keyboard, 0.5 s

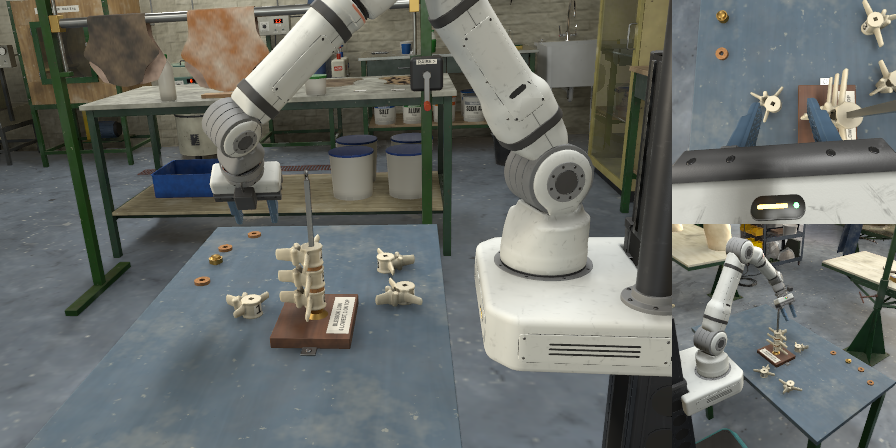R -160 338 1027, 1 81 58, 100 1 -3, 52. Base. Camera 557, -2 33 94, 100 6 0

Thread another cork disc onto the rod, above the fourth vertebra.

> a49 f23 w125 i3 e7 l1
